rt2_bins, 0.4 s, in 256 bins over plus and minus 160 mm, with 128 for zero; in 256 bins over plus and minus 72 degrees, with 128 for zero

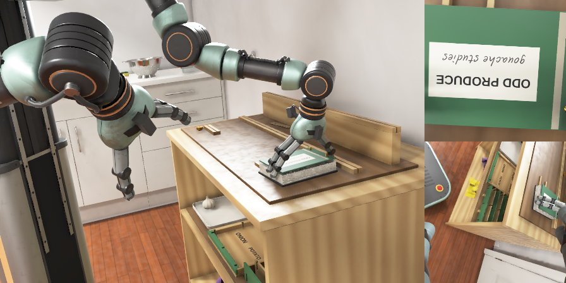R 298 -102 210, -11 71 -70, 35 69 64, 126, tips 0 -75 146, 12 74 147, -12 74 147. L 457 323 37, -23 24 -94, 72 70 0, 126, tips 0 90 136, 12 -86 138, -12 -88 138. Base. Camera 613 -610 390, -37 89 -28, 93 36 -10

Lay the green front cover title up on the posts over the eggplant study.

0 128 128 128 128 128 128 0 128 128 128 128 128 128 128 128 128 128 128 131 128 128 128 0 128 128 128 128 128 128 128 127 127 128 128 128
